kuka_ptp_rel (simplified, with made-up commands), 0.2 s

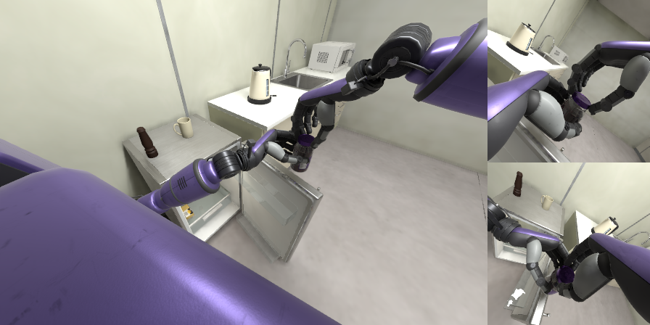R joints 101 21 -82 97 -96 65 -155, 725 79 1154, 0 0 -100, 57 82 1, 57, tips 26 39 217, 37 124 220, 7 122 219, -22 118 213, -49 121 191. L joints 21 34 -32 131 9 -44 106, 727 82 1083, 38 -89 -25, -92 -36 -12, 71, tips 27 -31 218, 37 -128 219, 7 -127 220, -22 -122 213, -48 -126 191. Torso joints 464. Camera 124 40 1508, 66 36 -66, 47 -88 -1

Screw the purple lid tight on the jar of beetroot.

R: GRIP(42.4)
R: SET_thumb({thumb_x 0.1, thumb_y 1.1, thumb_z 0.1})
R: SET_index({index_x 0.5, index_y -2.1, index_z 0.1})
R: SET_middle({middle_x -0.2, middle_y -1.9, middle_z -0.1})
R: SET_ring({ring_x 0.0, ring_y -2.7, ring_z 0.0})
R: SET_little({little_x -0.1, little_y -1.6, little_z 0.0})
L: GRIP(55.8)
